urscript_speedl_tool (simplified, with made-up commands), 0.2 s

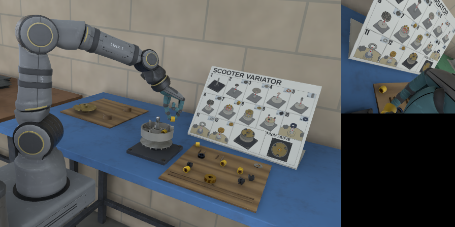R 39 332 939, 1 100 1, 98 -1 22, 3, tips 13 28 104, 13 50 105, 6 37 53. Base. Camera 456, 3 32 95, 100 -9 0

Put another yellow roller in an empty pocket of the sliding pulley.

speedl(in_tool([0.011, -0.090, 0.063, -0.02, -0.03, 0.31]), a=5)
rq_move(255)
set_thumb([0.000, 0.000, 0.000])
set_index([0.000, 0.000, 0.000])
set_middle([0.000, 0.000, 0.000])
set_base([0.000, 0.000, 0.00])
